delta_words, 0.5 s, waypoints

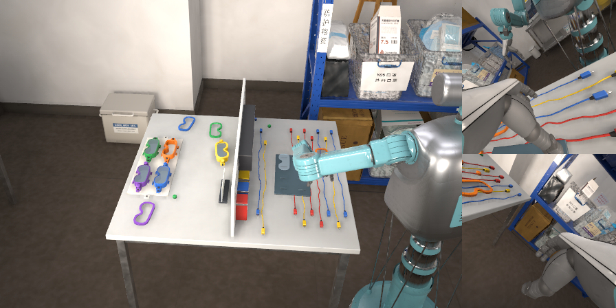R 797 1390 1782, 0 100 0, 8 0 100, 60, tips 15 9 125, 21 84 126, 4 84 125. L 415 1390 1647, 0 100 0, -95 0 -31, 72, tips 15 12 123, 15 -106 123, 6 -44 74. Base. Camera 1483, 0 60 80, 100 -1 0

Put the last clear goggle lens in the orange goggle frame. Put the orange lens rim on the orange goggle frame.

R right 1 tipaway 0t500501500i500500500m500500500 L right 1 down 1 ccw 1 close 1t501499500i500501501m500500499 B651490516
